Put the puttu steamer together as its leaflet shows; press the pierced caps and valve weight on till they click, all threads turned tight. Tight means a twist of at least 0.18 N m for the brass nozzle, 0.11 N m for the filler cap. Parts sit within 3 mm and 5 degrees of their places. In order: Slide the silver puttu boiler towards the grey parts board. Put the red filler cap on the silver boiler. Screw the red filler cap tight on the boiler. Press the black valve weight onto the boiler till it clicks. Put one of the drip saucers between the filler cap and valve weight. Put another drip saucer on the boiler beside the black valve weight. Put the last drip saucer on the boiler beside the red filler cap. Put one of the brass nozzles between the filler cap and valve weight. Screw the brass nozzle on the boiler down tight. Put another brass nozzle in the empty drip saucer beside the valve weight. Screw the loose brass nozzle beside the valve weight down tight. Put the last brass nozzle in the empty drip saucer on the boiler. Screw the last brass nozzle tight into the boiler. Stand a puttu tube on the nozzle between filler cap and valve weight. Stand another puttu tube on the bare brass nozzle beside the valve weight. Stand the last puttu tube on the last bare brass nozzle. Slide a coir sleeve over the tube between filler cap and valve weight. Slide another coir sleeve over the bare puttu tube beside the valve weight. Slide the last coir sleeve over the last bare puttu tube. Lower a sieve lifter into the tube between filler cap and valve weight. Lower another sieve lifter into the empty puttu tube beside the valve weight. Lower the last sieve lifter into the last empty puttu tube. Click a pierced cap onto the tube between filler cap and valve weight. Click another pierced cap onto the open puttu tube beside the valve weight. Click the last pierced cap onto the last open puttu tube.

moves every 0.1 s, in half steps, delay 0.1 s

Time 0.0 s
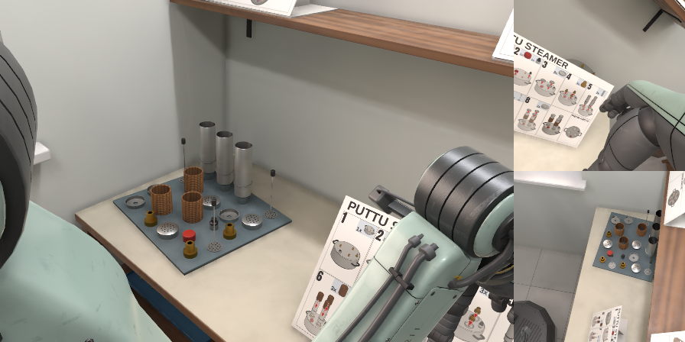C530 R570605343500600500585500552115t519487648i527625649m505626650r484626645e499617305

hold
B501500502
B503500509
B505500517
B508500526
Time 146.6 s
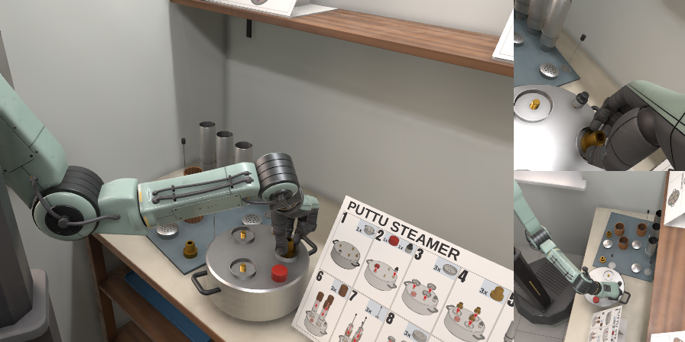C530 R523654444501600500541500591024t519535649i531577650m508578649r487548580e428605401

R502500501499422502500
R500498500499426502500
R500498500501436503500
R500498500501440503500
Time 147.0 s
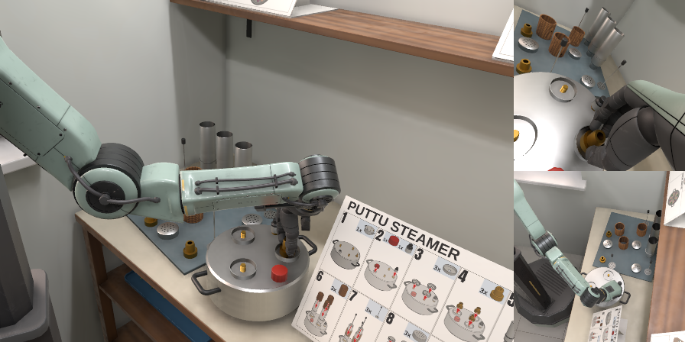C530 R523655444501600500492500600024t519535649i531577650m508577649r487548580e445594403

R497498501499450502500
R497496501499474502500
hold
hold
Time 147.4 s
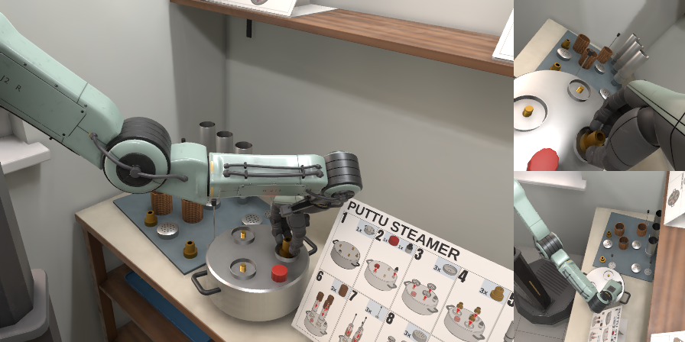C530 R523654444500600500458500591024t519535649i531577650m508577649r487548580e456583405

hold
R500500500500500500500t500503500i500498500m500498500
R502502501500498500500t500505500i500496500m500496500
Rt500505500i500496500
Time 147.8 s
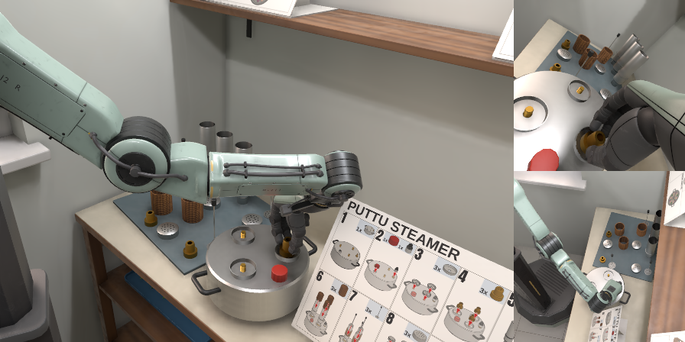C530 R523654444500600500458500591021t519536649i531576650m508577649r487548580e457583405

R500500500500506500500t501500500i500495500m500496500
R498500499500526500500i499500500m500496501
R498500499500548500500t500503499i499499500m500501500
R498500499500556500500t501513496i499496498m500497498r500500498
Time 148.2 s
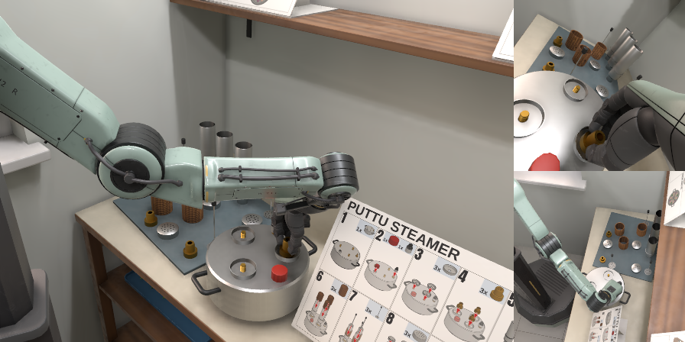C530 R523654444500600500470500595018t519536649i531574650m508573650r487548580e454586405

R498502499500560500500t502522493i499490497m500493496r500500496
R498502499500568500500t503527491i498487496m499489495
R498500499501574498500r500500496
R497500501499574497500t504524492r500500497
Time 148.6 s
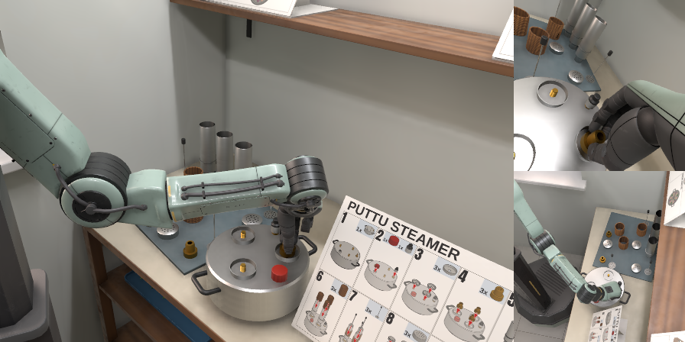C530 R523655444499600500519500598014t518540648i531573650m508573649r487548576e440598402

R499502502498572499500m500489495r500500497
R499502502498570499500t505523492i498487495r500501497
R499502502499566497500
R499502502498562499500r500501497
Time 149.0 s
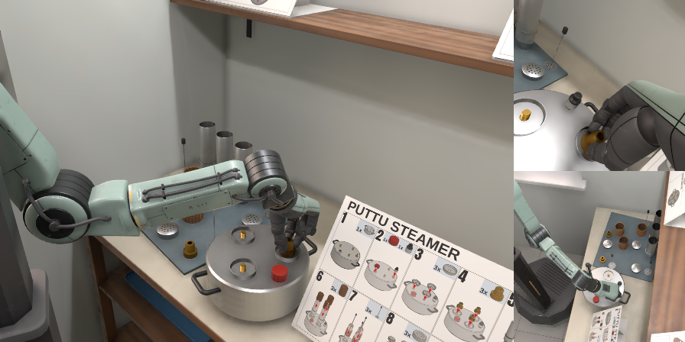C530 R523655444499600500563500578014t518540648i531573650m508573649r487549573e424607402

R499500502498558499500
R499500502498558499500r500501497
R501500503498558499500
R501500503498558499500
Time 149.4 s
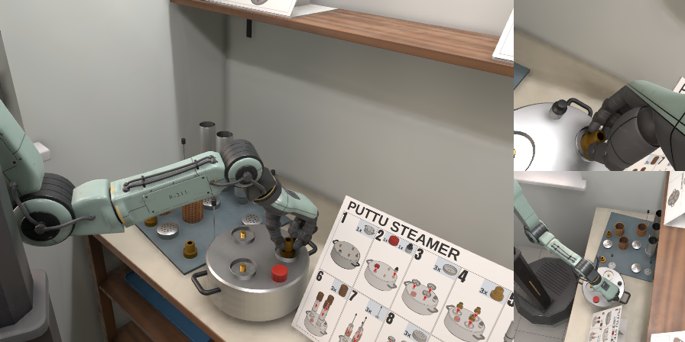C530 R522655444500600500591500541013t518540648i532573650m508573649r487550570e415610403

R501500503498558499500r500501499
R501500503498560499500
R501500503498562499500
R501500503498562499500
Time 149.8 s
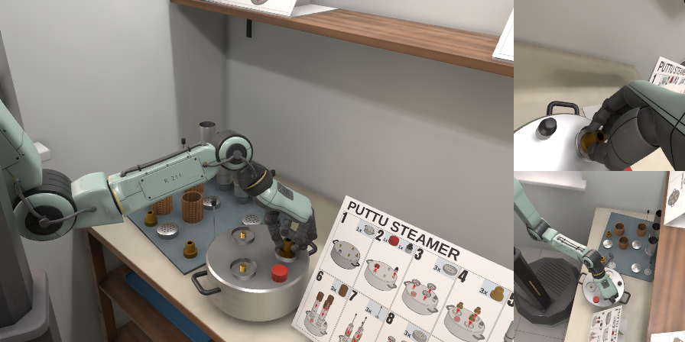C530 R522655444500600500600500491013t518540648i532572649m508573649r487551568e414610407

R501500503499564502500t506524491
R502500504499570502500
R503500502497572501500
R503500502497574501500
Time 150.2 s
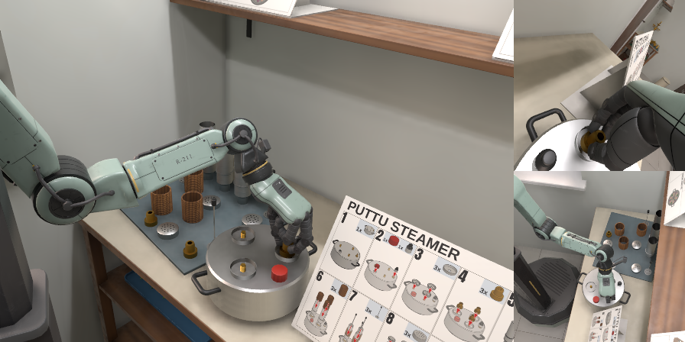C530 R522655445500600501582500443013t518540648i532572649m508573649r487551568e419607414

R503500502499578502500
R503500502499574502500
R502498501497546501500
R502498501t507524492
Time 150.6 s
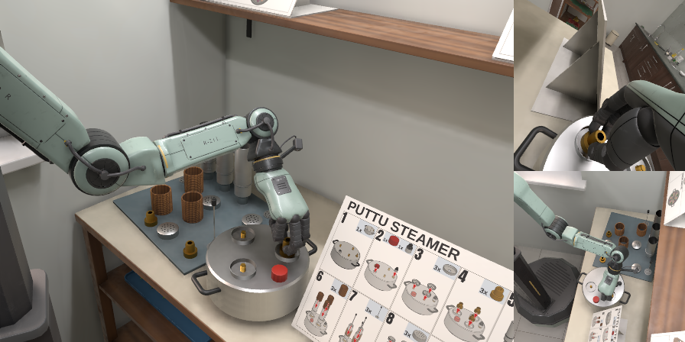C530 R523655445501600500541500409013t518540648i532572649m508573649r487551568e432598425

R502498501499502502500
hold
Rt505518494i498491497m499492496
Rt501506498i499497499m500497499
